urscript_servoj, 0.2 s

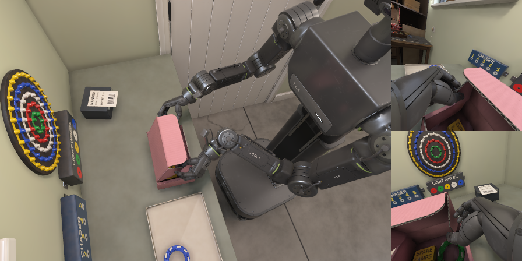R joints -10 17 0 119 18 -44 67, 503 -212 144, 52 64 -57, 78 -63 0, 31, tips 12 16 104, 18 61 103, 3 58 105, -10 59 102, -23 58 92. L joints 16 -1 -51 93 -50 -76 139, 538 -29 142, 78 -38 -50, -44 -90 0, 0, tips 15 -34 104, 20 -47 105, 6 -45 105, -9 -36 47, -18 -35 43. Torso joints 830. Base. Camera 637 214 1005, -23 -37 -90, -91 42 5
servoj([-0.1797, 0.2994, 0.0022, 2.0712, 0.3084, -0.7721, 1.1679]) # right
rq_move(157) # right
set_thumb([0.012, 0.016, 0.104]) # right
set_index([0.018, 0.061, 0.103]) # right
set_middle([0.003, 0.058, 0.105]) # right
set_ring([-0.010, 0.059, 0.102]) # right
set_little([-0.023, 0.058, 0.092]) # right
servoj([0.2717, -0.0246, -0.8848, 1.6163, -0.8694, -1.3182, 2.4254]) # left
rq_move(255) # left
set_thumb([0.015, -0.034, 0.104]) # left
set_index([0.020, -0.047, 0.105]) # left
set_middle([0.006, -0.045, 0.105]) # left
set_ring([-0.009, -0.036, 0.047]) # left
set_little([-0.018, -0.035, 0.043]) # left
set_torso([0.830])
set_base([0.000, 0.000, 0.0000])

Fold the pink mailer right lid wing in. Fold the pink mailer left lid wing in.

servoj([-0.2386, 0.3001, 0.0016, 2.0709, 0.3166, -0.7152, 1.1532]) # right
rq_move(133) # right
set_thumb([0.012, 0.014, 0.105]) # right
set_index([0.018, 0.065, 0.103]) # right
set_middle([0.004, 0.063, 0.105]) # right
set_ring([-0.010, 0.064, 0.102]) # right
set_little([-0.023, 0.065, 0.092]) # right
servoj([0.2113, 0.0124, -0.8891, 1.6137, -0.9342, -1.2303, 2.5104]) # left
set_thumb([0.013, -0.051, 0.097]) # left
set_index([0.018, -0.037, 0.101]) # left
set_middle([0.005, -0.038, 0.102]) # left
set_ring([-0.009, -0.035, 0.047]) # left
